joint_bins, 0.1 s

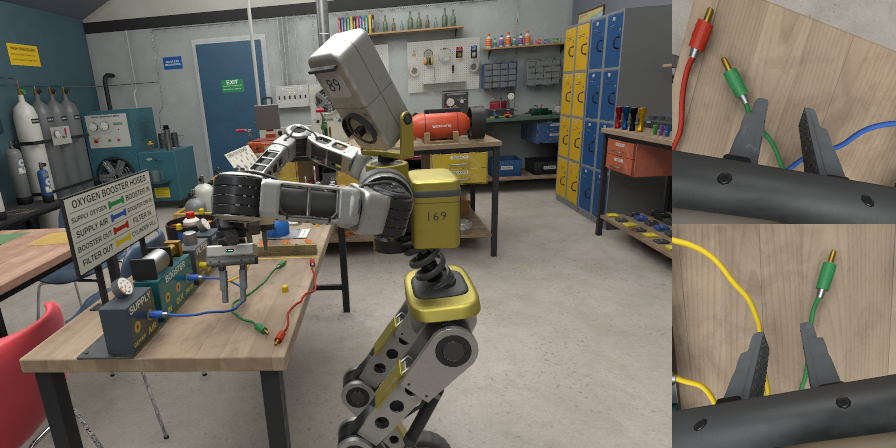R joints 113 27 -117 106 -84 90 -26, 424 -164 96, 7 -37 -93, -99 -17 0, 30. L joints 107 28 -112 106 -84 95 -12, 406 166 83, -3 37 -93, 100 8 0, 30. Torso joints 331. Base. Camera 74 1134 520, 8 -96 -27, -100 -7 -7

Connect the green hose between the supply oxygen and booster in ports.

128 130 127 128 132 130 138 70 127 128 128 127 132 128 141 70 128 128 128 128
